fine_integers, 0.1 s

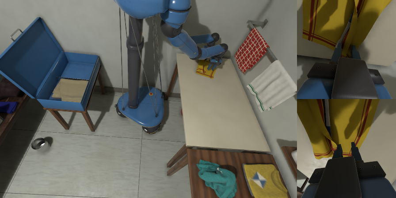R 582 82 320, 0 0 -100, 100 0 0, 30. L 541 217 325, -1 -1 -100, -100 1 1, 31. Base. Camera -56 -966 1215, 6 58 -81, 99 3 10
58157,8175,32042,-22193,-22184,-34,3007,54068,21737,32523,22042,-22187,-78,3126,0,0,0

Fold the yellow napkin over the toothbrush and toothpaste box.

58431,8164,31891,-22284,-22082,-12,3007,54206,21816,31196,22196,-22274,23,2968,10,-5,-1
